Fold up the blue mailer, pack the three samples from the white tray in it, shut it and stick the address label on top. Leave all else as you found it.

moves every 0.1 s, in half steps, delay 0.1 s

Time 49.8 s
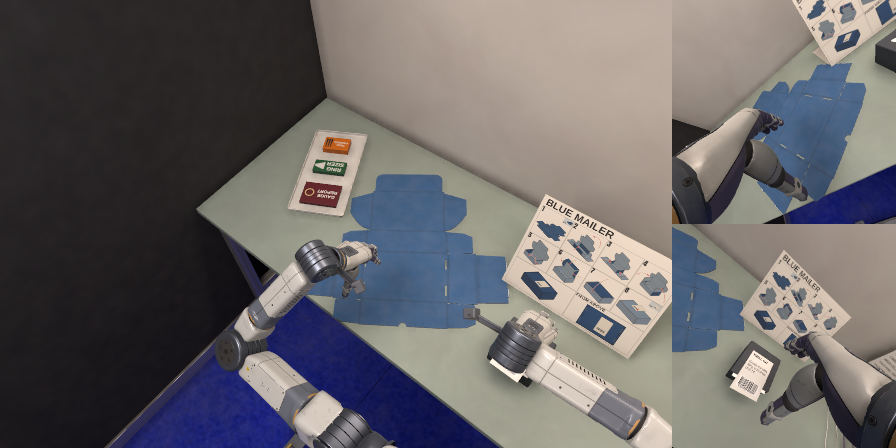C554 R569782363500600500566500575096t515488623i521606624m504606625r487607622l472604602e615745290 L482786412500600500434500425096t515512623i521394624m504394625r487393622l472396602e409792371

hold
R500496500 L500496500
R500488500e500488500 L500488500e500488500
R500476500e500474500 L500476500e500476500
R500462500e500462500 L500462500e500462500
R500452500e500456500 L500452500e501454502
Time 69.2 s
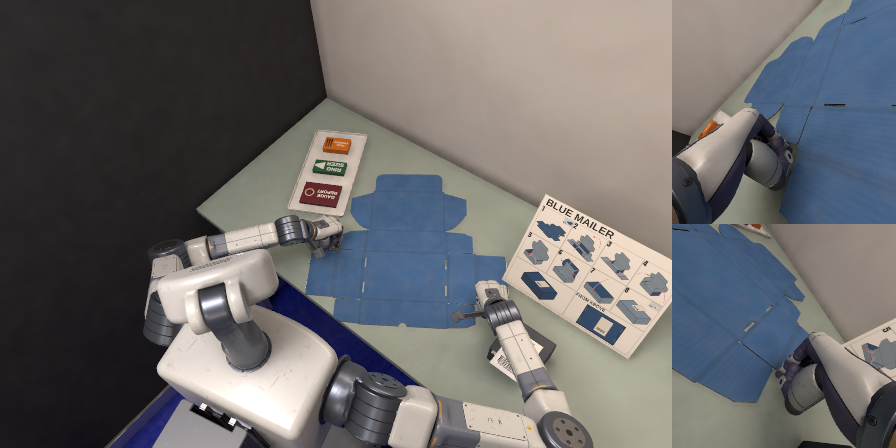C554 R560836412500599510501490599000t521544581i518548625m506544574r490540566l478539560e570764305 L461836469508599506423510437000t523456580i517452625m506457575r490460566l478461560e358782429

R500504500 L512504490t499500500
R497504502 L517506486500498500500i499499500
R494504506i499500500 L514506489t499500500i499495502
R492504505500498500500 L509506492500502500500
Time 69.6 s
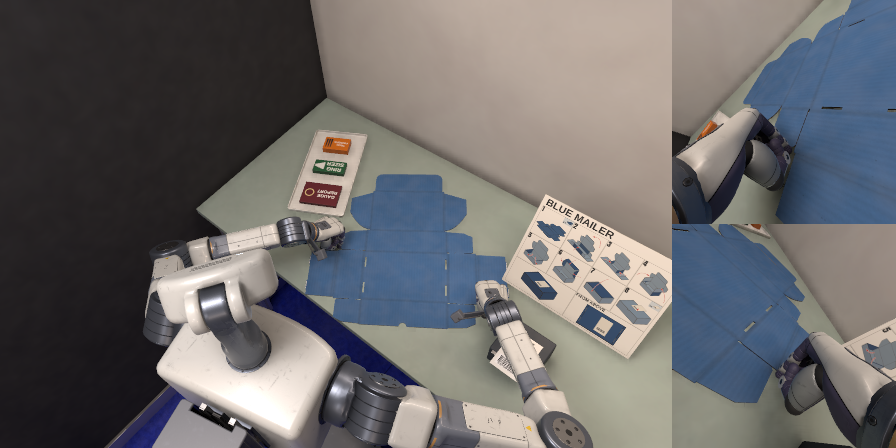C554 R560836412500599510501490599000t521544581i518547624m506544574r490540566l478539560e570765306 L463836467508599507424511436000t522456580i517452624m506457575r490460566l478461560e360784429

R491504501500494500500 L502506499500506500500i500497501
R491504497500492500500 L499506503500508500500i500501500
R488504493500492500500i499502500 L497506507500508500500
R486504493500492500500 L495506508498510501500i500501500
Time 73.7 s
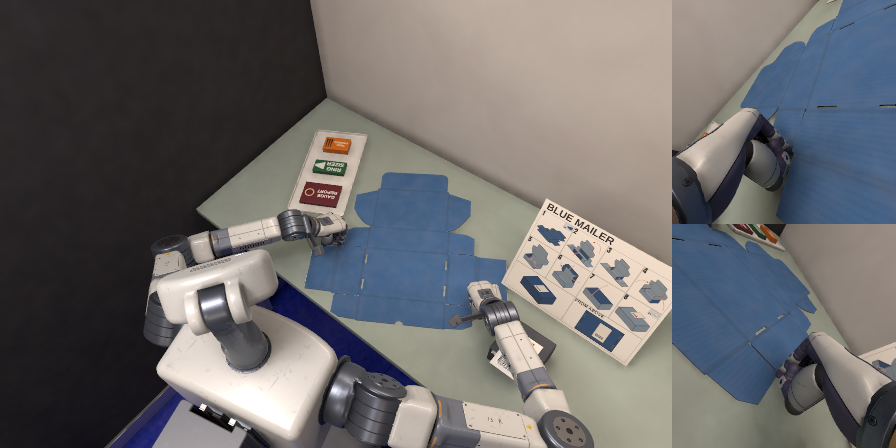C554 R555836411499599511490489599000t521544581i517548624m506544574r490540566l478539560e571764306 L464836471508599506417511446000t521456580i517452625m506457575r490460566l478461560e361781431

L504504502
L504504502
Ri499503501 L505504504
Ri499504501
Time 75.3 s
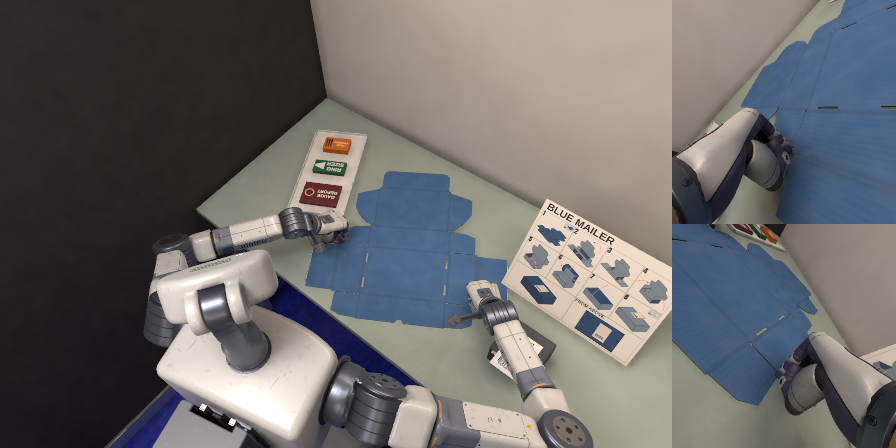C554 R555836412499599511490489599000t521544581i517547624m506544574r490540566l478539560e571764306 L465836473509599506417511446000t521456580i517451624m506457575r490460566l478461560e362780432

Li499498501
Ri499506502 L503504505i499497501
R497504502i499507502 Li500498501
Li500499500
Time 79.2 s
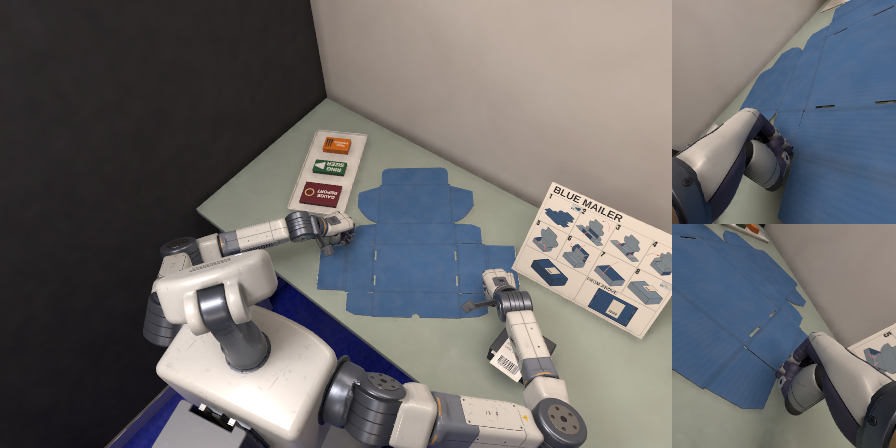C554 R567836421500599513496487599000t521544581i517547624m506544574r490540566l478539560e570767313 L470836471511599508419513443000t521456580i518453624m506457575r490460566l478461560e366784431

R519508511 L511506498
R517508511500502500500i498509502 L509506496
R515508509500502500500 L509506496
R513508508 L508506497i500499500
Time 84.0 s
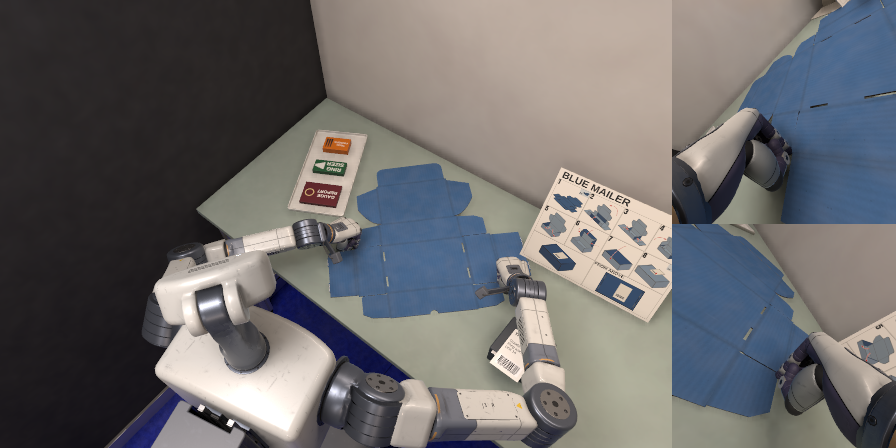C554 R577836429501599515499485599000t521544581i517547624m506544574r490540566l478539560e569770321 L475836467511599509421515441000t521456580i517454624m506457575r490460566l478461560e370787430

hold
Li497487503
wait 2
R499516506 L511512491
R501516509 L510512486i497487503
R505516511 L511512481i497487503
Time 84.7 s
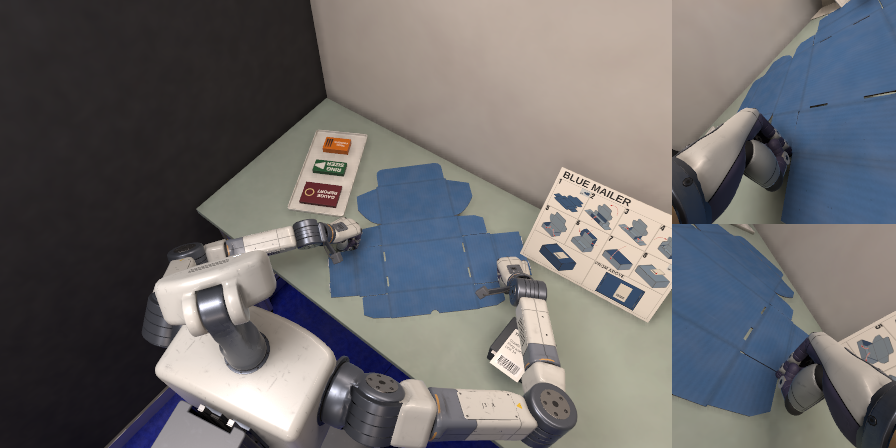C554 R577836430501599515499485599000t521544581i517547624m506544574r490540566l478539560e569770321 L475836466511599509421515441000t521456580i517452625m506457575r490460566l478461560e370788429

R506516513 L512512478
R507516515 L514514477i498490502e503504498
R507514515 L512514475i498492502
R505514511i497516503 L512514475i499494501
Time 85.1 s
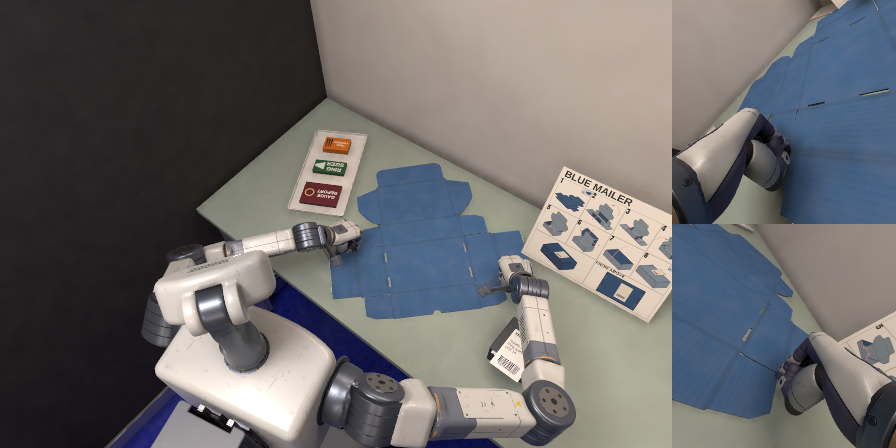C554 R579836431501599514499486599000t521544581i518545624m506544574r490540566l478539560e569770323 L475836464511599510421515441000t521456580i516447626m506457575r490460566l478461560e369788429

R503514508 L512514475i499494501
R502514506 L514514477i499496501
R501514504 L514514477i499498501
R499514503 L514514474i500499500
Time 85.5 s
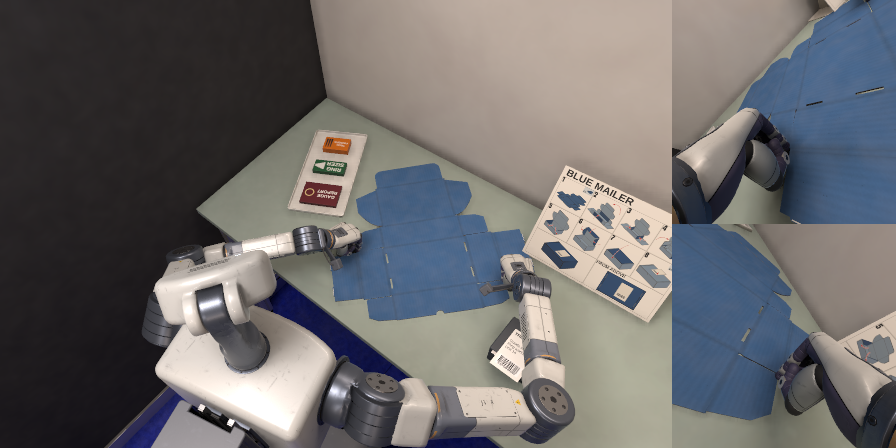C554 R580836431501599514499486599000t521544581i518545624m506544574r490540566l478539560e569770323 L475836461511599510421515440000t521456580i516444627m506457575r490460566l478461560e368789428

R499514503 L514514474i499500500
R499514503 L512514475i500501500
R501514502 L512514475i500501500
L514514477
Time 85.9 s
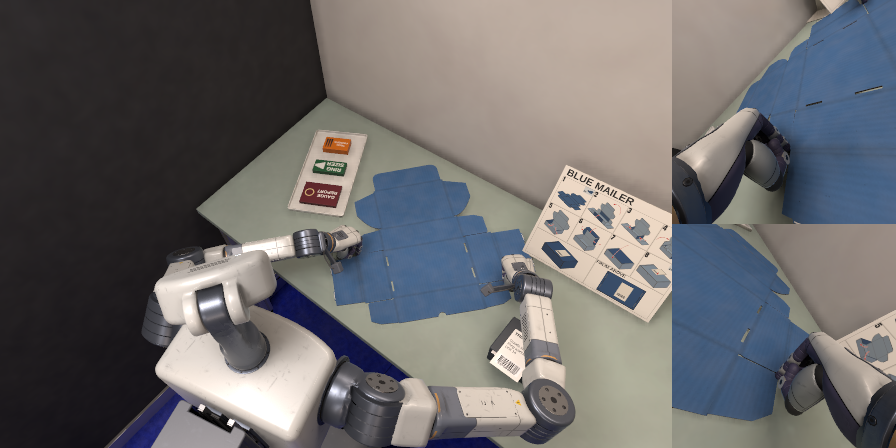C554 R580836431501599514499486599000t521544581i518545624m506544574r490540566l478539560e569770323 L475836459511599510421515440000t521456580i516446626m506457575r490460566l478461560e368789428

R501514502 L514514477i499500500
R501514502 L512514478i500501500
R501514502 L511514476i500501500
R501514502i497516503 L511514476i500501500
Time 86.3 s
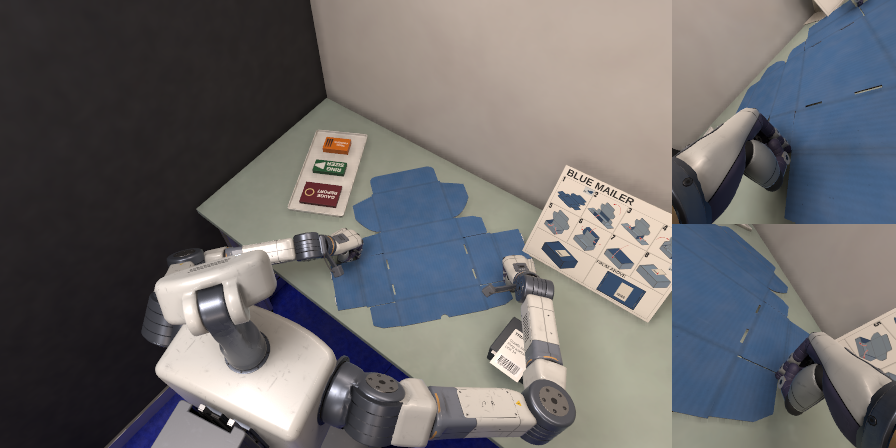C554 R581836430501599514499486599000t521544581i518546624m506544574r490540566l478539560e569770323 L476836456511599510421515441000t521456580i517450625m506457575r490460566l478461560e369790427

R501514502 L511514476i500501500
R501514502 L510514479i500501500
R501514502 L510514479
R501514502 L509514480
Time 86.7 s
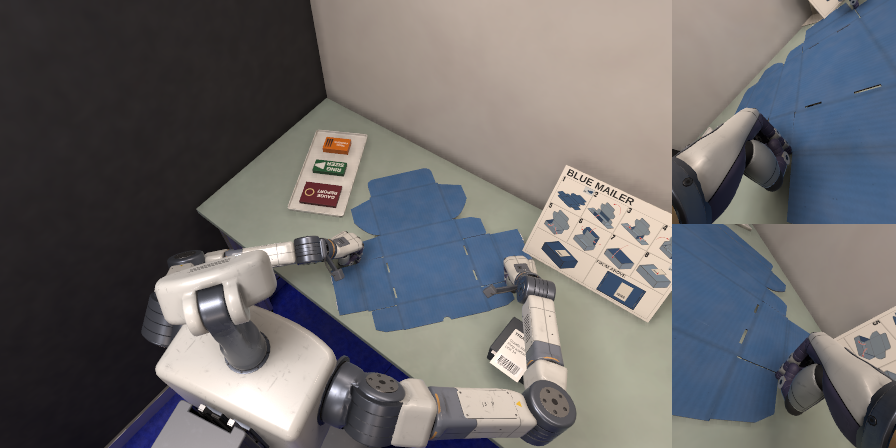C554 R582836430501599515499485599000t521544581i517546624m506544574r490540566l478539560e569770322 L476836453511599510421515441000t521456580i517453624m506457575r490460566l478461560e369791426

R501514502 L509514480
R501514502i497516503 L509514480
R501514502 L510514479
R504514502 L510514479
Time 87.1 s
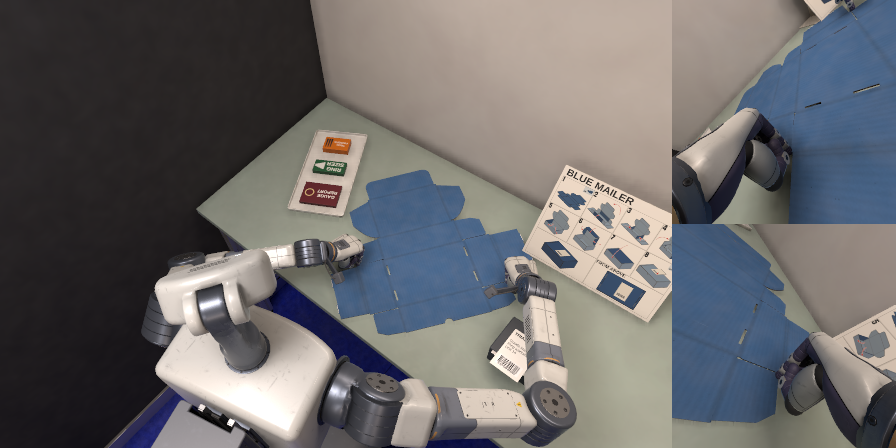C554 R582836429500599515499485599000t521544581i517546624m506544574r490540566l478539560e569770322 L476836451511599510421515441000t521456580i517454624m506457575r490460566l478461560e369792425

L509514477
R504514502 L509514477
R503514501 L510514479
L511514483i499497501
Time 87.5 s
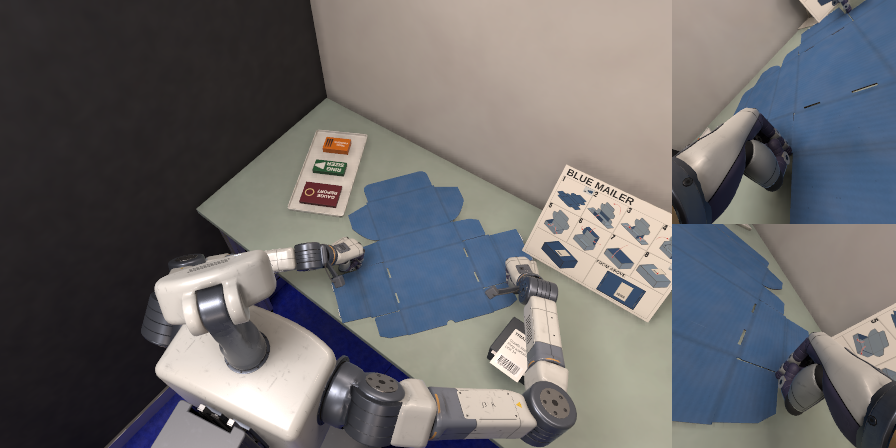C554 R583836429500599514499486599000t521544581i517547624m506544574r490540566l478539560e569770322 L476836448512599510421515441000t521456580i518454624m506457575r490460566l478461560e369793424

hold
R501514504i498515503
Li499495502
Li499494502
L509512492i499493502
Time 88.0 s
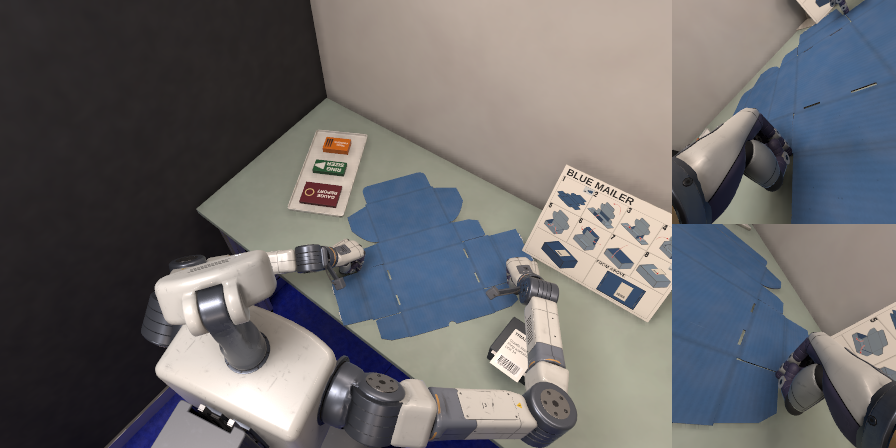C554 R583836429500599515499485599000t521544581i517547624m506544574r490540566l478539560e569770321 L477836447511599510421515441000t521456580i518456623m506457575r490460566l478461560e369793424

R501516509 L510514489i499492502
R500516512 L512514485i499493502
R500516514 L514514484
R501518516i497516503 L515514483
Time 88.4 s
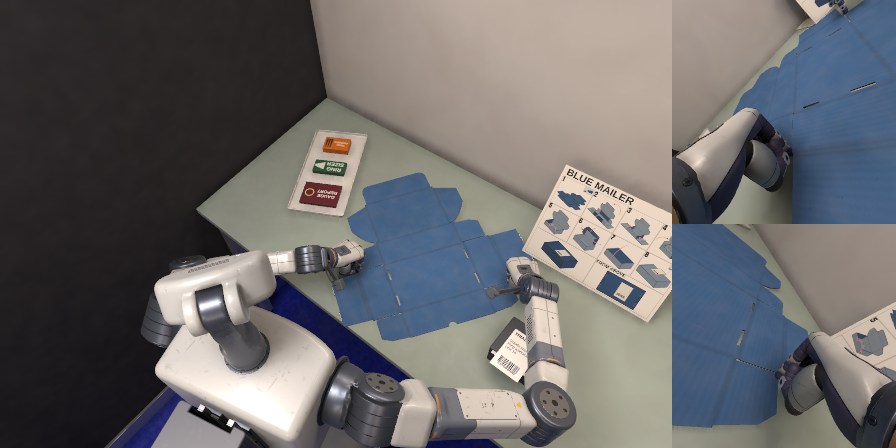C554 R583836429501599514499486599000t521544581i518545624m506544574r490540566l478539560e569770322 L477836446511599510421515441000t521456580i518455623m506457575r490460566l478461560e369794424

R500518519 L517516482
R500518519i497519504 L517516482i498492503
R499518520t500501500 L519516481
R499518520 L517518479i498490503
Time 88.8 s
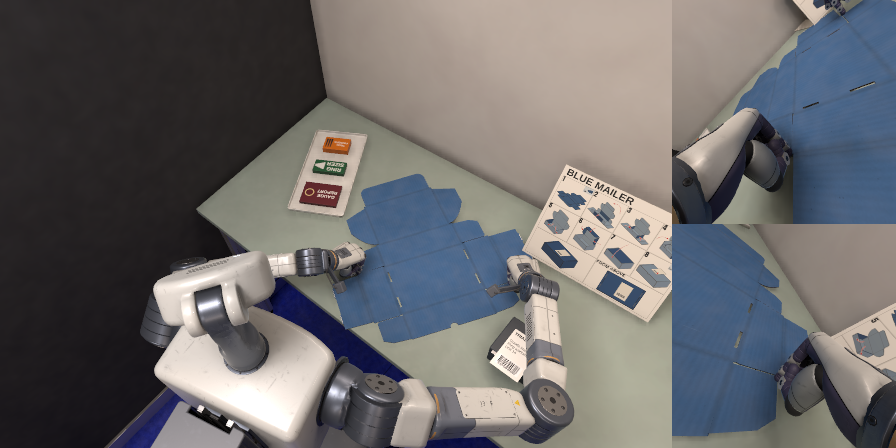C554 R584836430501599514499486599000t521543581i518541622m506544574r490540566l478539560e568770324 L477836445511599510421515441000t521456580i518456623m506457575r490460566l478461560e370794423

Ri496523506 L516518480i498487504
R498518516 L517518482i497486504
L517518482i497486504
R497518514 Li497485504
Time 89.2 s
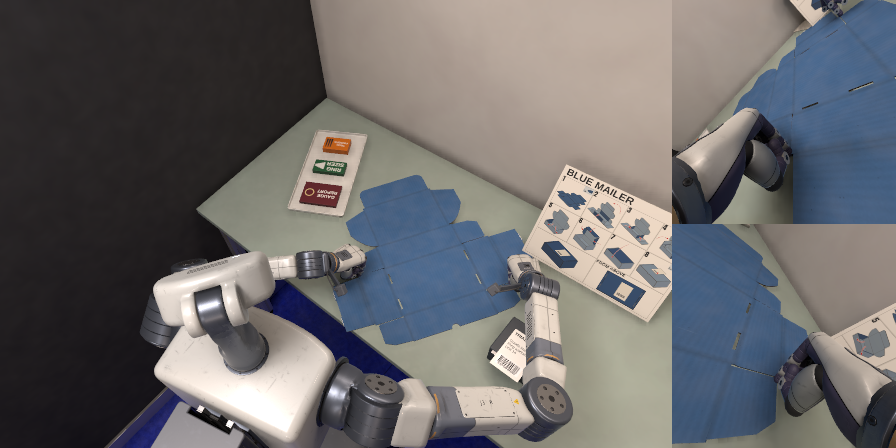C554 R584836431501599514499486599000t521543581i519538621m506544574r490540566l478539560e568771325 L478836443511599510421515441000t521456580i518456623m506457575r490460566l478461560e370795423

R499518513 L518518484i497483505
Ri496525507 L518518484i497482505
R498518511 L517518482i497481505
L517518482i498487504
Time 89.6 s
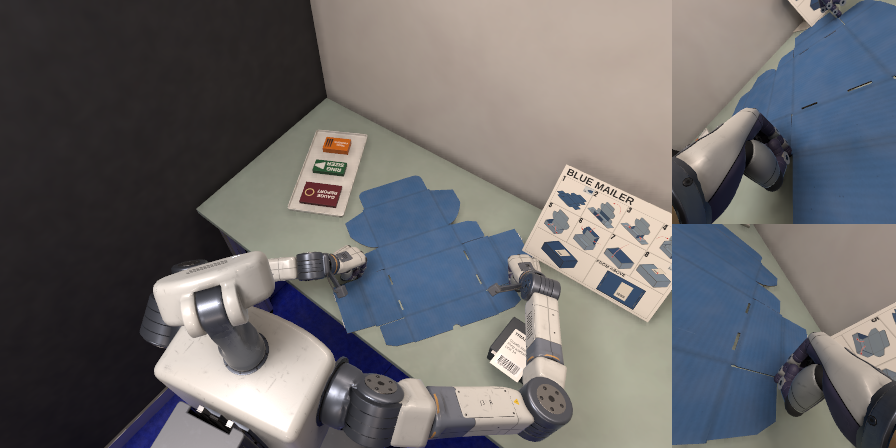C554 R584836431501599514499486599000t521543581i519538621m506544574r490540566l478539560e568771325 L478836442511599510421515441000t521456580i518455623m506457575r490460566l478461560e370795422

R498518511i496526507 L520518482i497484505
R498518511 L520518482i498486504
Ri495526507 L520518480i498492503
R499518510 L520518480i499493503
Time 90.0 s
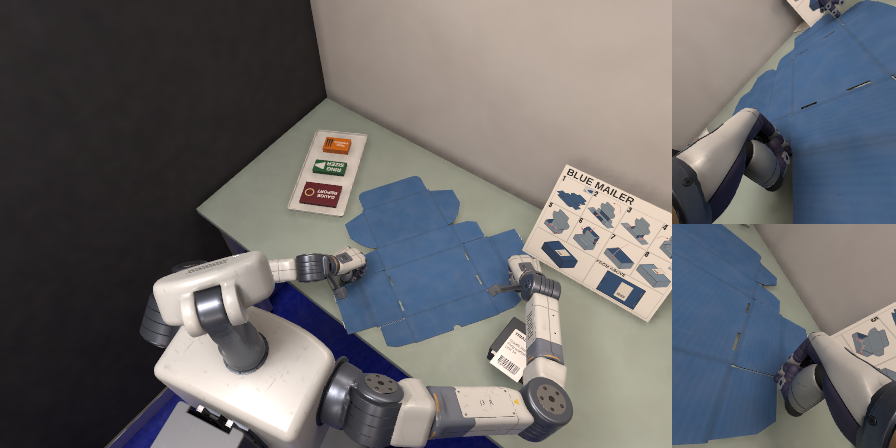C554 R585836430501599514499486599000t521543581i519539621m506544574r490540566l478539560e568771324 L478836441511599510421515441000t521456580i518454623m506457575r490460566l478461560e370796422

R498518508 L520518480i499494503
L519518481i499494503
R497518509 L516518480i499493503
R497518509i495526507 L514518481i499494502
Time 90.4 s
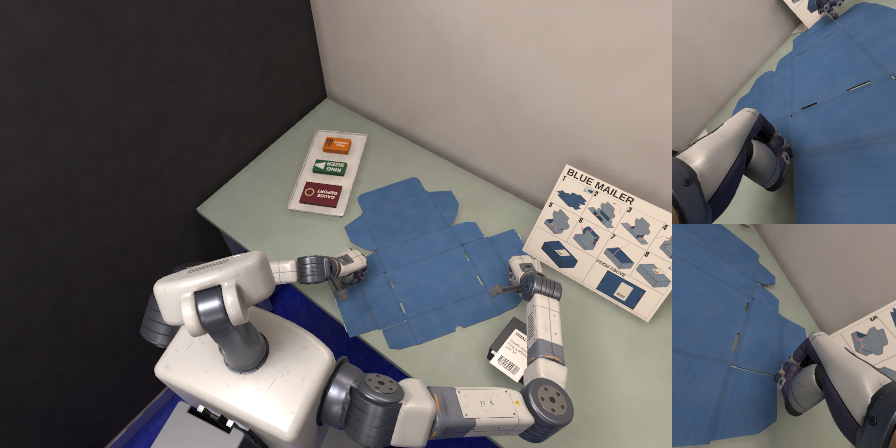C554 R585836430501599514499486599000t521543581i519540621m506544574r490540566l478539560e568771324 L479836439511599510421515441000t521456580i518458622m506457575r490460566l478461560e371797421

R497518509 L515518483
R498518508 L515518483
Ri495528507 L514516481
R497518507i495529507 L514516481
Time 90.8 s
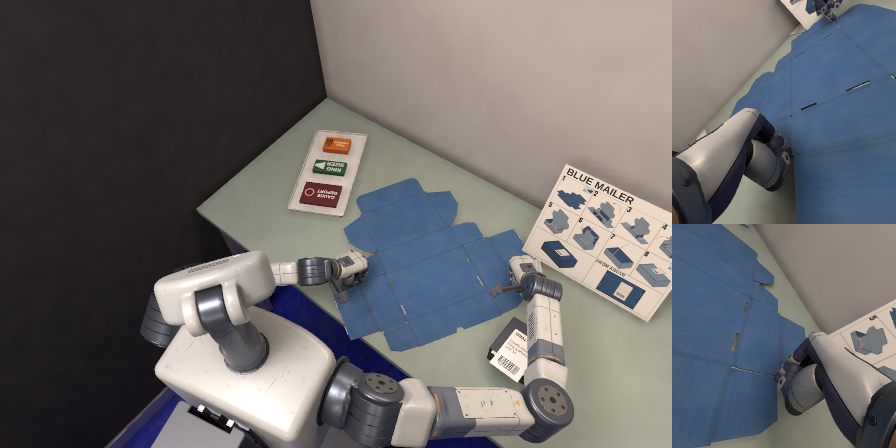C554 R585836430501599514499486599000t521544581i519540621m506544574r490540566l478539560e568771324 L479836437511599510421515441000t521456580i519459621m506457575r490460566l478461560e371797421

R497518507i495529507 L514516481i499493503
R498518508 L514516481i499494503
R498520508i495528506e499500506 L515516483e508504497
L514516484i499495503
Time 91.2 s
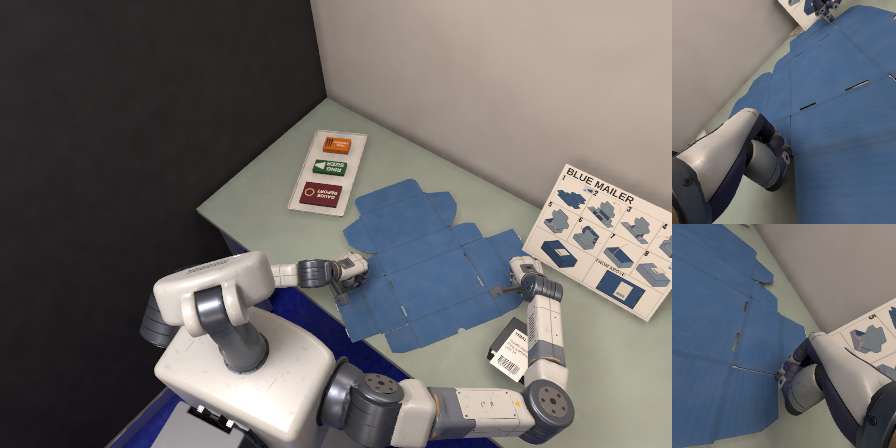C554 R585836429501599514499486599000t521544580i518542622m506544574r490540566l478539560e569770323 L479836436511599510421515441000t521456580i519460621m506457575r490460566l478461560e372797420

R498520508i495529506 L514516484i499495502
R500520507i495528506 L511516488
Ri495528506 L511514491
R500520507 L510514493i498491505
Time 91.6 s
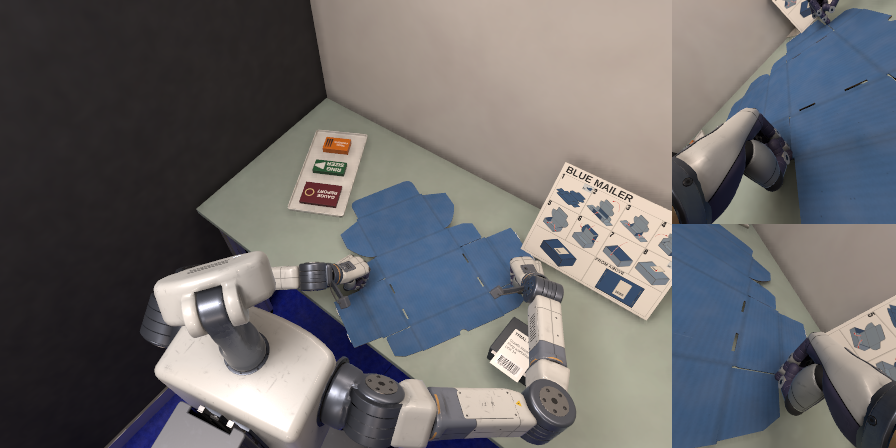C554 R585836429500599515499485599000t521544581i518544623m506544574r490540566l478539560e569769323 L480837433511599509420515441000t521456580i520464618m506457575r490460566l478461560e372798420

R502520506i495529506 L510512493
L510514493i498489506
Ri495528505 L510514493i498490505
R503520508i495531505 L510514493
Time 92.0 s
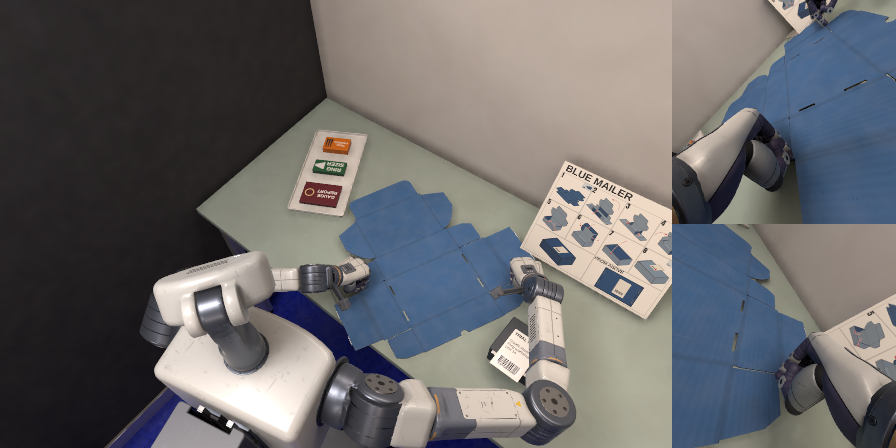C554 R585836429500599515499485599000t521544580i518546623m506544574r490540566l478539560e569769323 L480837432511599509420514441000t521456580i520465618m506457575r490460566l478461560e372798420

Ri495527505 Li498489505
hold
Ri496524505 Li498487506
Li497486507
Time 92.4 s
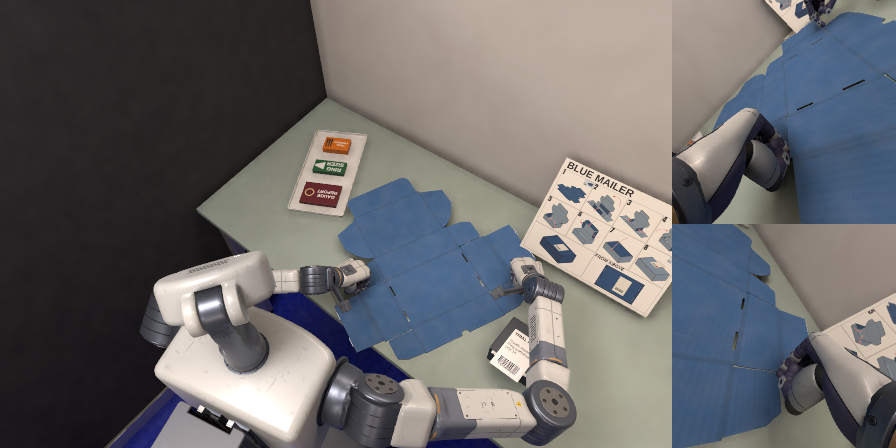C554 R586836429500599515499485599000t521544580i517550624m506544574r490540566l478539560e569769323 L481837431512599509420514441000t521456580i520465618m506457575r490460566l478461560e373799419

R500520507i496522504 Li497485507
Ri497519504
Ri497516503 Li497487506
Ri497514503 Li497485506
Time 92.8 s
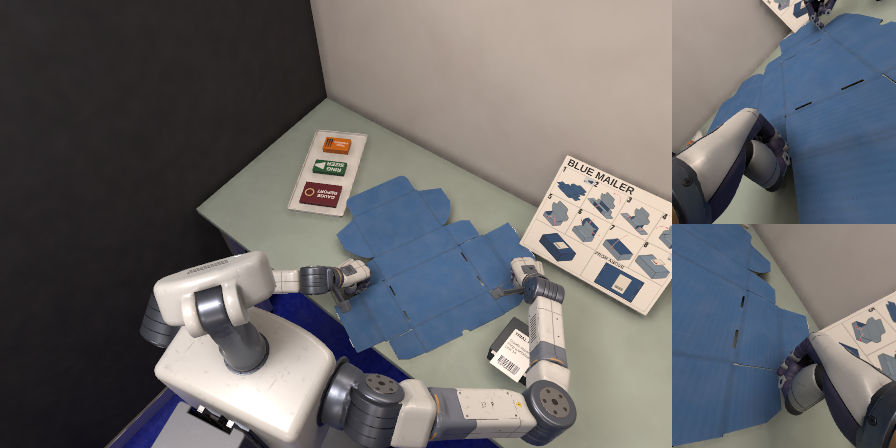C554 R586836429500599515499485599000t521544580i517553625m506544574r490540566l478539560e569769323 L481837431512599509420514441000t521456580i520465618m506457575r490460566l478461560e373799419

Ri498512503
Ri498510503
Ri498508503 Li497482508
Ri499507502
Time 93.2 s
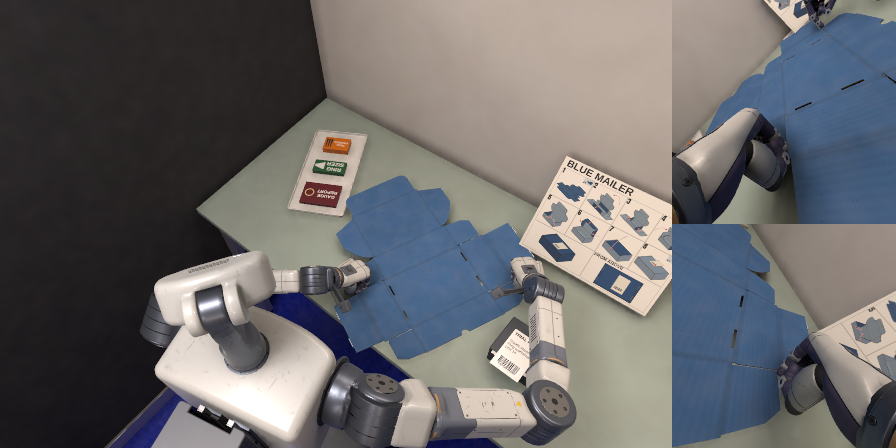C554 R586836429500599515499485599000t521544580i517551625m506544574r490540566l478539560e569769323 L481837431511599509420514441000t521456580i520465618m506457575r490460566l478461560e373799419

Ri499506502
Ri499505501
Ri499504501 Li497483507
Ri499503501
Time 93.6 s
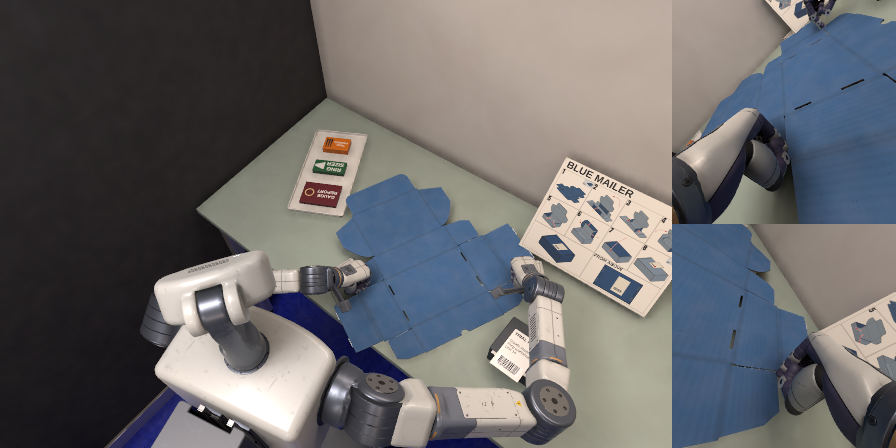C554 R586836429501599515499485599000t521544580i517550624m506544574r490540566l478539560e569770323 L481837431512599508420514441000t521456580i519464619m506457575r490460566l478461560e373799419

Ri499502501
Ri499502501
Ri500502501
Ri499505502
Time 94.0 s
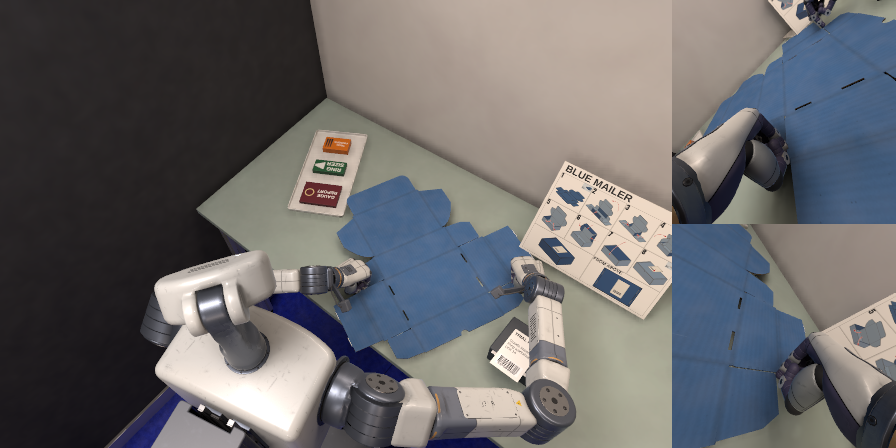C554 R586836429501599515499485599000t521544580i518546623m506544574r490540566l478539560e569770323 L481837431512599508420514441000t521456580i519463618m506457575r490460566l478461560e373799419

Ri499504502 Li497484507
Ri499502501
Ri500501500 L506512498
R497516502i500499499 L505512492
